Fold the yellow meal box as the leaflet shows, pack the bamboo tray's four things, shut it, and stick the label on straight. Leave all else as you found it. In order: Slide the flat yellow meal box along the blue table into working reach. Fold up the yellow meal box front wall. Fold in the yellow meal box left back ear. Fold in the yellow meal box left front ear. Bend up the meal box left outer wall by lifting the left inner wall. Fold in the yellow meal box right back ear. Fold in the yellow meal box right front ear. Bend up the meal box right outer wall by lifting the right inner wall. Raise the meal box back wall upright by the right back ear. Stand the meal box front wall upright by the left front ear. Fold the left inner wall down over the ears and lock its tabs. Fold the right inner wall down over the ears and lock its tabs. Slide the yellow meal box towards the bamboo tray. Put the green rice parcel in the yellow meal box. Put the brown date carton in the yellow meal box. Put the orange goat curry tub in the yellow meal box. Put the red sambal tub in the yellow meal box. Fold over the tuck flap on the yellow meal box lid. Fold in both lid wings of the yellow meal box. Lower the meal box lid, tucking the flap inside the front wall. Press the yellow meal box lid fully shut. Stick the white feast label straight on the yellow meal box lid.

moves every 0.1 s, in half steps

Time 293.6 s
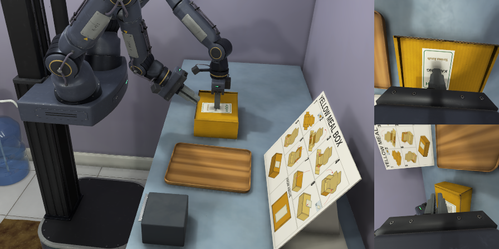C531 R510654544582557493443582505006e455551513 L529676572500600500510500600000e475568601

hold
R500500500
hold
R498498501
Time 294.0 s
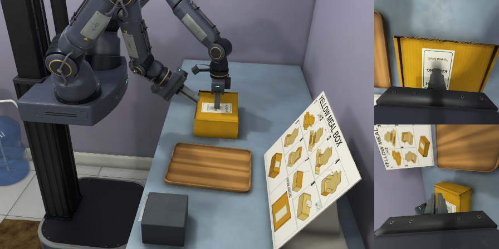C531 R510654544582557493443582505006e455551513 L529676572501600500510500600000e475568601

hold
L500500503
L500490503
L479486505
L443490506
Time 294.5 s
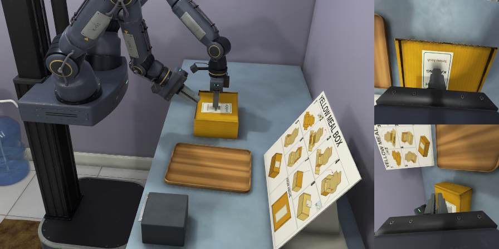C531 R511654544582557493443582505006e455551513 L528674572500600500510500600000e474566601

L437500505
L468506503
L492510503
L498512501
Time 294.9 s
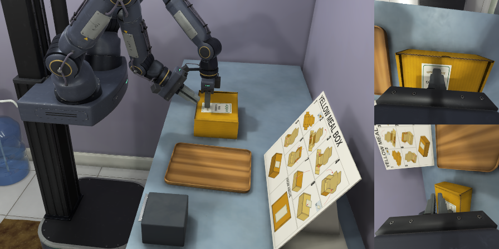C531 R510654544582557493443582505006e455551513 L520676573500600500510500600000e471562601

L498510501
hold
hold
hold
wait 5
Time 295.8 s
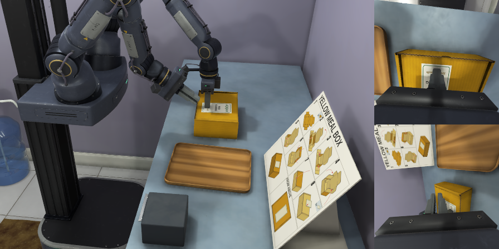C531 R510654544582557493443582505006e455551513 L520676573501600500510500600000e471562601

R497488482500500500540 L498488501
R496480463500500500540 L501468504498500501540
R493476456500500500540 L515450521491500501540
R493476459500500500540 L529444541484500502540
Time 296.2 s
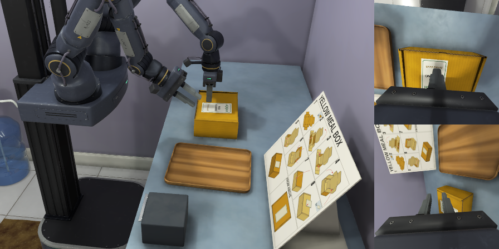C531 R510651537582557493443582505026e448547509 L522670575500600498510502600000e470559605

R495484476500500500540 L539442551481500501540
R498494494500500500540 L540444553481500501540e510480566
R500500500500500500540 L540442553482500503540e509484565
R498500501500500500540 L536446548484500502540
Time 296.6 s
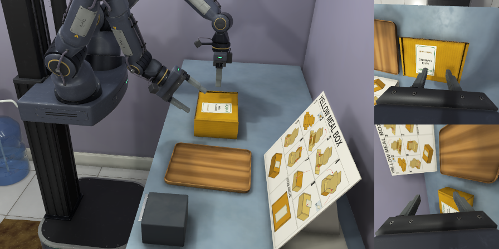C531 R510649534582557493443582505091e444545507 L532656587498598482509518598053e473554620

R498498501500500500527 L522466531490500500540
L505490511496500501540
L497498500500500500535
hold
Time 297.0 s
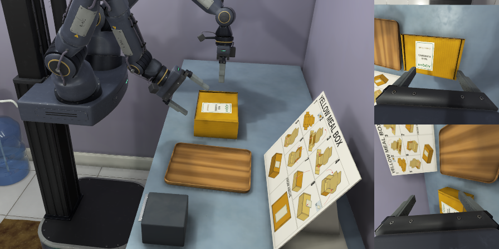C531 R510649534581558493443582505110e444545507 L534653589498598479509521597110e473553625

hold
L498500501
hold
hold
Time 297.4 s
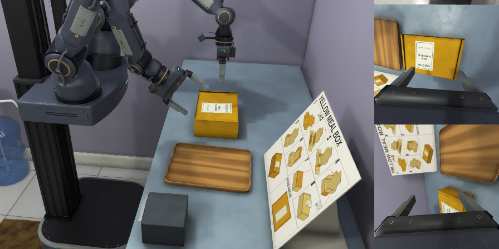C531 R510649534581558493443582505110e444545507 L534654589498598480509520597110e473553625

hold
hold
hold
